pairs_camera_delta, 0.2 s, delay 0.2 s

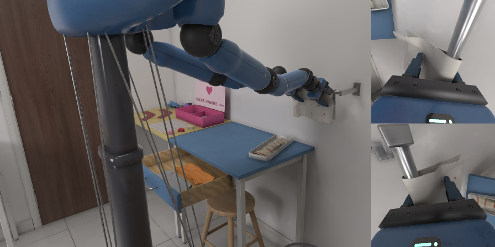R 672 -118 1428, 74 38 56, -43 90 -4, 55. L 600 -148 1543, 74 38 56, 43 -90 4, 53. Base. Camera 1431, -7 -96 -29

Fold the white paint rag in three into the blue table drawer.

R: position x=-8 y=+1 z=-4 rotation rx=+0.0 ry=+0.0 rz=-0.2 grip=-1 | L: position x=-7 y=-1 z=-5 rotation rx=+0.1 ry=+0.0 rz=-0.1 grip=-1 | base forward=+0 left=+0 turn_left=+0.0
